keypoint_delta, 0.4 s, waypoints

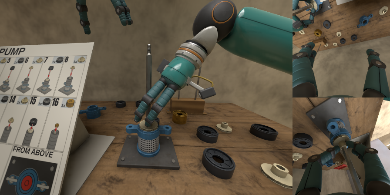R 7 113 219, -54 84 -4, -34 -26 -91, 21, tips 0 -11 143, 12 20 147, -12 35 147. L -117 -119 319, 17 93 34, -91 1 42, 126, tips 0 75 145, 12 -74 147, -12 -74 147. Base. Head 3 17. Camera 214, 0 29 96, 100 0 0

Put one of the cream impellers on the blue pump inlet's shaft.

R508495498514511538485489461t500466501i500513500m500508500 E500500
